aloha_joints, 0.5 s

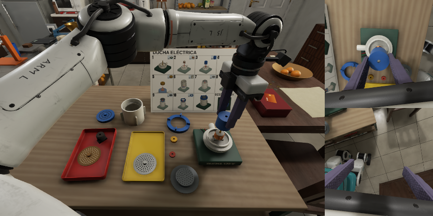R joints 7 137 24 105 -35 101 -152, 301 -322 404, 0 0 -100, 0 -100 0, 128. L joints 105 4 -103 59 -70 87 1, 545 13 169, 0 0 -100, -80 -60 0, 50. Torso joints 372. Base. Head 27 41. Camera 145 38 510, 67 34 -66, 45 -89 0
[1.838, 0.067, -1.805, 1.036, -1.229, 1.527, 0.009, 0.39, 0.131, 2.388, 0.413, 1.831, -0.619, 1.764, -2.655, 1.00, 0.372, 0.000, 0.000, 0.000, 0.470, 0.714]

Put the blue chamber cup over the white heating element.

[1.775, 0.073, -1.834, 1.067, -1.269, 1.458, 0.026, 0.31, 0.132, 2.387, 0.412, 1.832, -0.619, 1.764, -2.655, 1.00, 0.372, 0.000, 0.000, 0.000, 0.470, 0.714]
